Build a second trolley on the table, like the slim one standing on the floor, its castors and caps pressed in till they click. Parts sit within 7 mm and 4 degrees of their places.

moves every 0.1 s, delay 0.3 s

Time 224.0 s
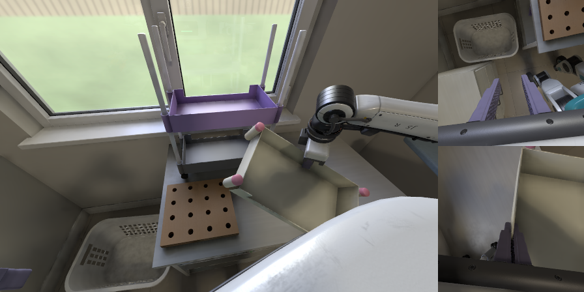C544 R577601328526595517456528414003e627537281 L411583253499600509600500508044e372526185 E475544

R496477491503513512500e506508480
R495477492503514512500
R494478492502514512500
R494477492501514512500
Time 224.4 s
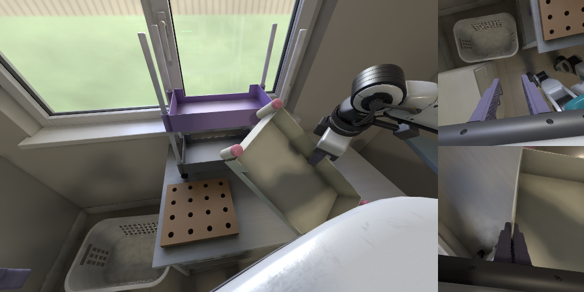C544 R576590323511597522433524430003e631538270 L411583253499600509600500508044e372526185 E475544

R494476493501514512500
R493476495500513512500
R492475495500513512500
R491474496499514512500
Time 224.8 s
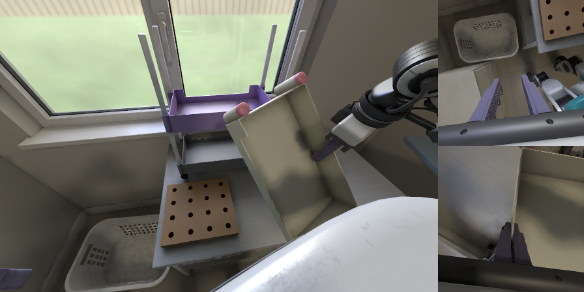C544 R573580319499597525416513447003e633541264 L411583253499600509600500508044e372526185 E475544

R490474496499514512500
R489473497498514512500
R488473498497514512500e498500512
R487471499497513512500
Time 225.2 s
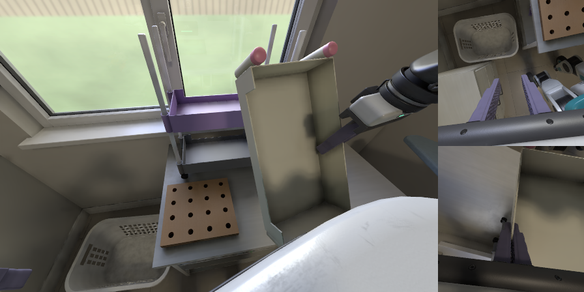C544 R570569317487596527406497467003e633542263 L411583253499600509600500508044e372526185 E475544

R486470500496513512500
R484468501495514512500
R482467503495514512500
R480465505494513511500
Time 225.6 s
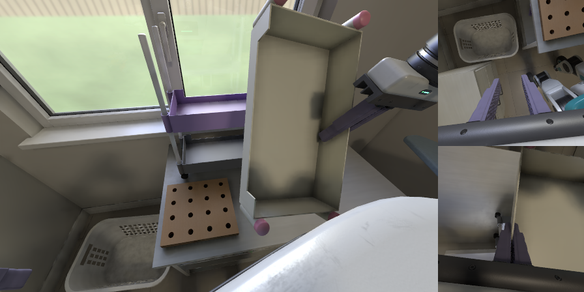C544 R565558316476593527403479488003e632541268 L411583253499600509600500508044e372526184 E475544

R478463506493513511500
R475461508493513511500
R473461510492513510500
R471461513491513509500
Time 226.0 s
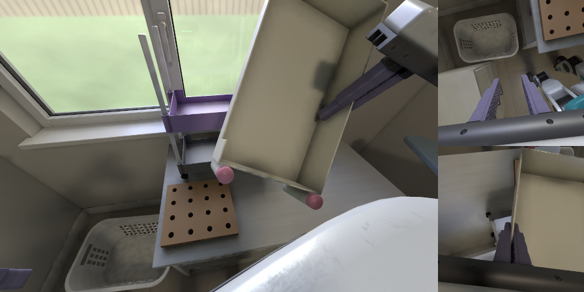C544 R557543317466591525408462511003e628536279 L411583253499600509600500508044e372526185 E475544

R470462515491513508500e473474529
R469464516490513507500
R470466517489513507500
R470470518489512507500e473476516
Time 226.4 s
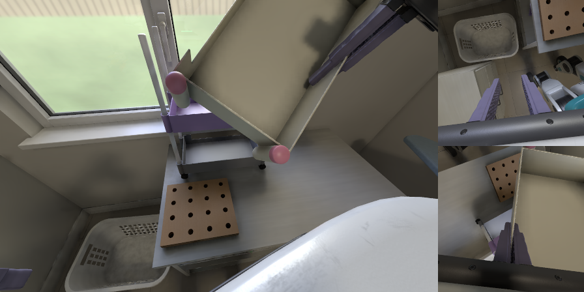C544 R546526322458588521419453535003e618526295 L411583253499600509600500508044e372526185 E475544

R471473519489512506500e476475509
R472477519489513505500e478474505
R473479520489513505500e477477505
R474481520489512505500e475481506
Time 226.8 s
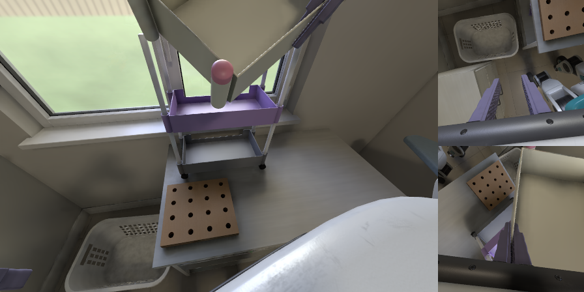C544 R532512329453587513433455559003e605514305 L411583253499600509600500508044e372526185 E475544

R475484520488512504500
R476486519488512503500
R476488519488512503500
R477490519488513503500
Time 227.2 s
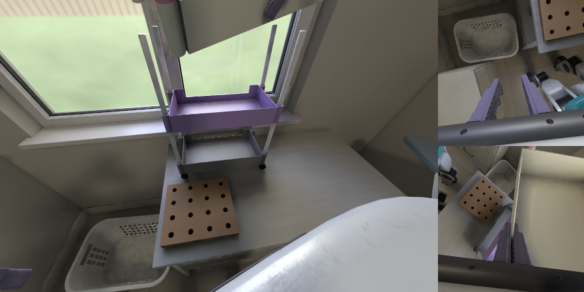C544 R520502338449586506449464578003e593503308 L411583253499600509600500508044e372526185 E475544

R477493519488513502500
R478497519488512502500
R479503518489511502500
R484511515492509501500
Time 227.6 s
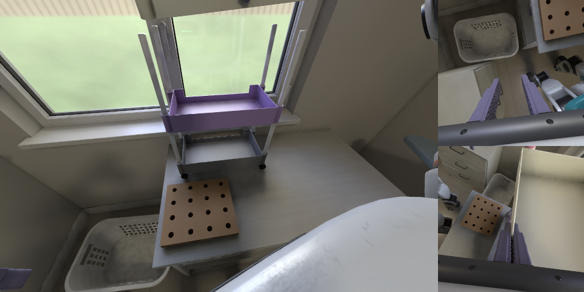C544 R510497346446584498467481592003e579497311 L411583253499600509600500508044e372526185 E475544

R489516510494506500500
R495511505497503500500
R499503502501501500500
hold
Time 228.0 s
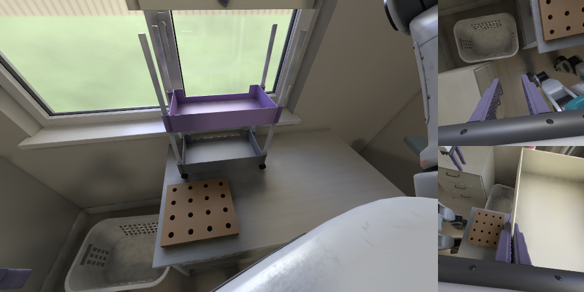C544 R501499354444582492483498598003e567495313 L411583253499600509600500508044e372526185 E475544

hold
hold
hold
R500507500
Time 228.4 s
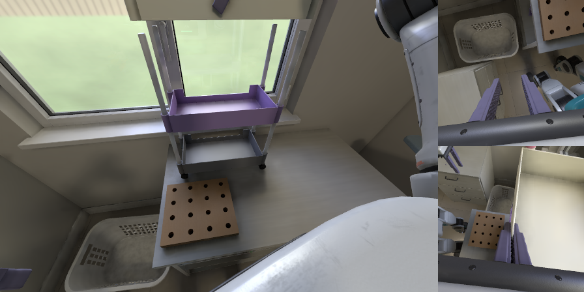C544 R499502355444582491486501599003e567497314 L411583253499600509600500508044e372526185 E475544

R501515500502500501500
R501515500
R501512500
R499511499
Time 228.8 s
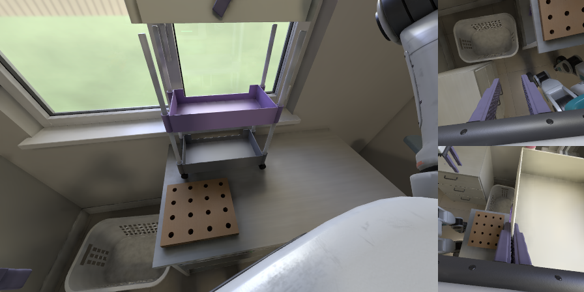C544 R499505356444582492486500599003e568498314 L411583253499600509600500508044e372526185 E475544

R500514500
R501515500
R501514500
R500509500
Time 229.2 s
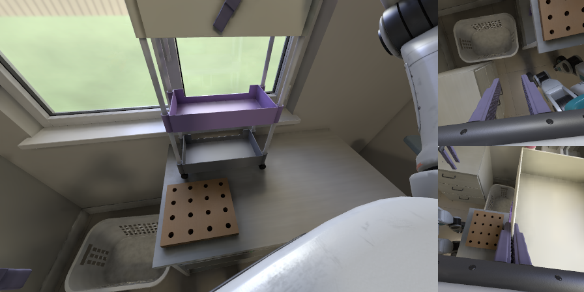C544 R499511355443582492486500599003e574503316 L411583253499600509600500508044e372526185 E475544

hold
hold
R500501501
hold
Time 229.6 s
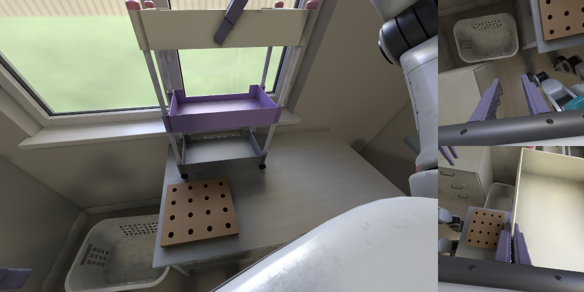C544 R500516355443582492486499599003e578506316 L411583253499600509600500508044e372526185 E475544

R500499500
hold
hold
hold
R500500500500500500525
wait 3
R500499500
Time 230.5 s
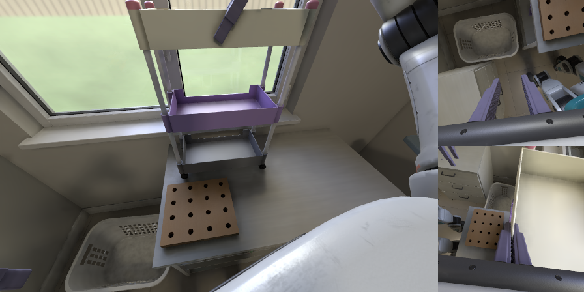C544 R500515355443582492486500599003e577506316 L411583253499600509600500508044e372526185 E475544

R500485500
R499467501
R499456499
R500454497500500500516
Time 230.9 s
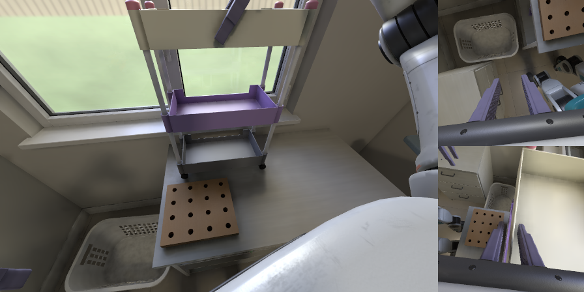C544 R500515355444582492486500599028e577506316 L411583253499600509600500508044e372526185 E475544

R505461487502501502500
R512470474503503503500
R519479467501501501500e532496490
R518489466498499498500e524492489
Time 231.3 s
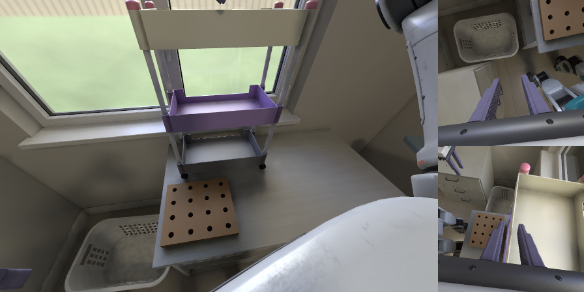C544 R500496354443582492486500599028e564494312 L411583253499600509600500508044e372526185 E475544

R510496477497498497500e513494492
Re503498497
hold
R500501500
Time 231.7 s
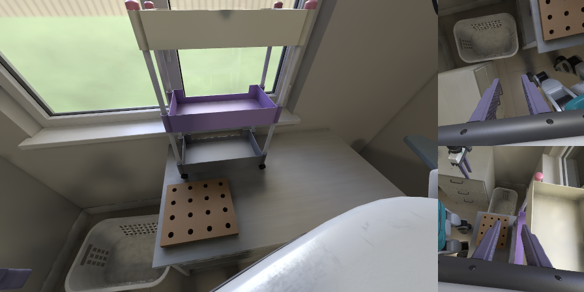C544 R506488341443582493487499599044e574491308 L411583253499600509600500508044e372526185 E475544

hold
hold
hold
hold
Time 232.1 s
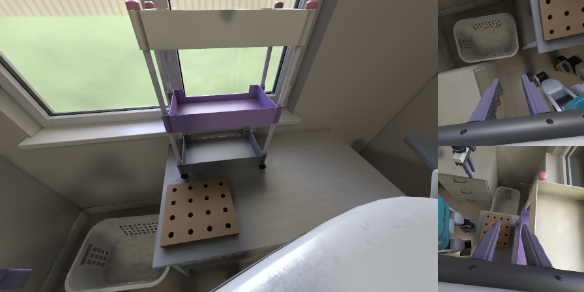C544 R507488340444582492486500599044e575490307 L411583253499600509600500508044e372526185 E475544

hold
hold
hold
hold
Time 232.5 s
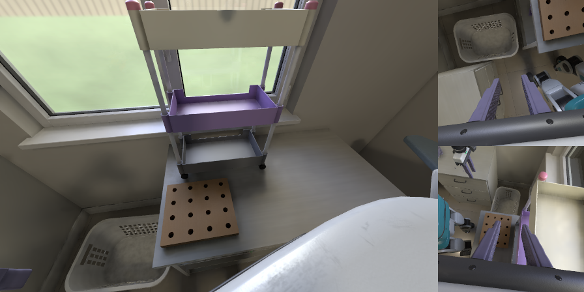C544 R507488340444582492486500599044e575490307 L411583253499600509600500508044e372526185 E475544

hold
hold
hold
hold
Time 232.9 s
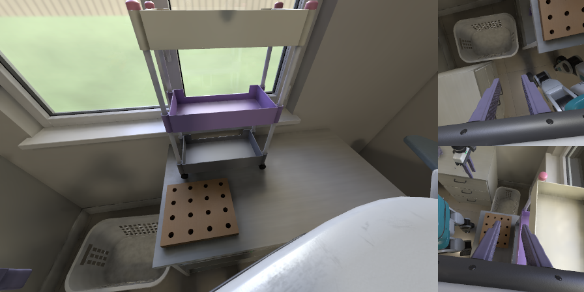C544 R507488340444582492486500599044e575490307 L411583253499600509600500508044e372526185 E475544

done
